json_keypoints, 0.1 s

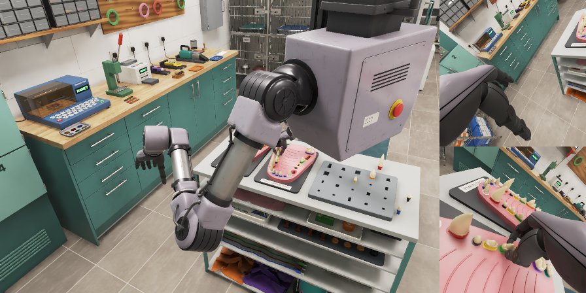R 580 -311 53, 1 2 -100, 92 39 2, 3, tips 15 33 124, 21 56 125, 5 45 63, -12 43 55, -28 40 51. L 445 380 298, 0 0 -100, -100 0 0, 96, tips 15 12 123, 26 -105 124, 5 -106 125, -16 -106 122, -40 -102 103. Base. Camera -430 615 922, 74 -42 -52, -52 -85 -5
{"right": {"points": [578.7, -313.2, 173.4, 569.7, -315.2, 53.2, 591.0, -306.3, 53.7], "thumb": [15.0, 32.7, 123.9], "index": [21.3, 56.3, 124.9], "middle": [5.0, 45.4, 62.9], "ring": [-11.8, 43.4, 55.5], "little": [-27.7, 39.8, 51.0]}, "left": {"points": [444.6, 380.3, 417.6, 386.6, 380.3, 297.6, 502.6, 380.3, 297.6], "thumb": [15.0, 12.0, 123.1], "index": [25.9, -105.4, 124.4], "middle": [5.0, -106.2, 125.3], "ring": [-16.1, -106.3, 121.7], "little": [-39.7, -102.0, 103.2]}, "base": [0.0, 0.0, 0.000]}

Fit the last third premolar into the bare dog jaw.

{"right": {"points": [578.6, -313.3, 169.9, 571.0, -314.8, 49.8, 589.5, -307.1, 50.2], "thumb": [19.2, 48.9, 118.8], "index": [20.3, 41.0, 118.3], "ring": [-11.6, 43.5, 55.5], "little": [-27.5, 39.8, 51.0]}, "left": {"points": [444.5, 380.3, 417.7, 386.6, 380.3, 297.6, 502.6, 380.3, 297.7]}, "base": [0.1, 0.0, 0.000]}
